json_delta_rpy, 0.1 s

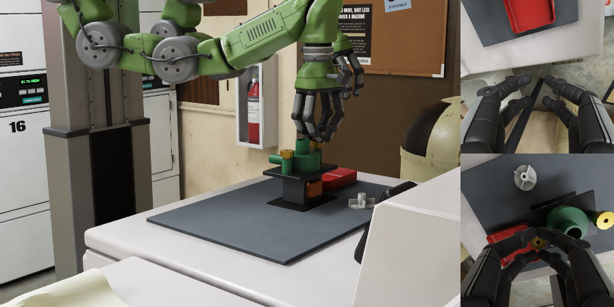R 573 47 136, 1 0 -100, -28 -96 0, 0, tips 19 -7 145, 18 7 146, -18 8 146, -18 -7 146. L 488 283 189, 30 6 -95, -92 27 -27, 16, tips 18 16 147, 18 -16 147, -18 -16 147, -18 16 147. Base. Camera 1282 -985 378, -66 72 -22, 74 68 -2

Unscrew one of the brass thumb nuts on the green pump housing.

{"right": {"position": {"x": -0.3, "y": 0.1, "z": 1.4}, "rotation": {"roll": 0.2, "pitch": 0.0, "yaw": -7.2}, "grip": 0.11}, "left": {"position": {"x": -0.3, "y": 0.3, "z": 0.1}}}
